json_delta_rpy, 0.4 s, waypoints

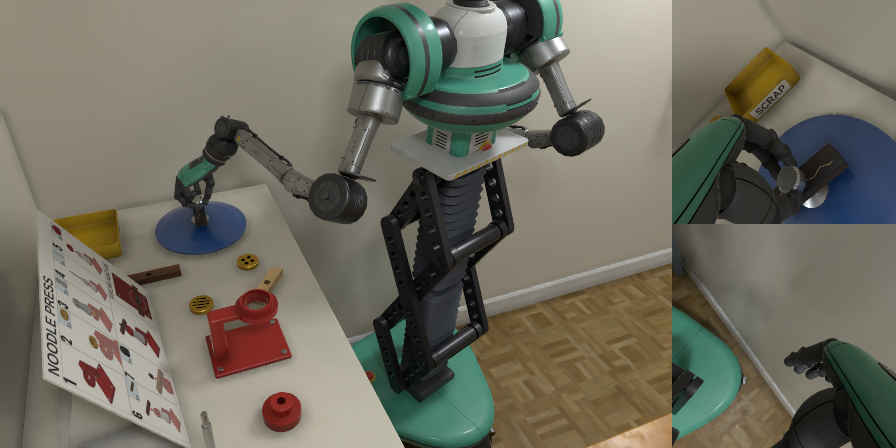R 134 -199 820, -42 -1 -91, 91 3 -42, 96, tips 15 -12 123, 21 106 124, 4 106 125, -13 107 122, -28 104 102. L 340 519 966, 1 -2 -100, -47 -88 1, 19, tips 15 -31 123, 24 -66 126, 5 -63 124, -10 -42 56, -22 -41 51. Base. Camera -756 959 1711, 63 -51 -58, -62 -79 1

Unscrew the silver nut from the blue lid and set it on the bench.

{"right": {"position": {"x": 0.6, "y": 0.1, "z": -0.1}}, "left": {"position": {"x": 3.6, "y": -1.1, "z": 1.0}, "rotation": {"roll": 0.4, "pitch": 0.5, "yaw": 44.9}, "grip": 0.04, "thumb": {"thumb_x": 3.7, "thumb_y": -23.6, "thumb_z": -9.3}, "index": {"index_x": -2.0, "index_y": 15.9, "index_z": -5.0}, "middle": {"middle_x": 1.0, "middle_y": 7.9, "middle_z": -3.0}, "ring": {"ring_x": -0.2, "ring_y": -0.2, "ring_z": -0.2}, "little": {"little_x": 0.2, "little_y": -0.5, "little_z": -0.1}}, "base": {"forward": 0.2, "left": 0.0, "turn_left": 0.0}}
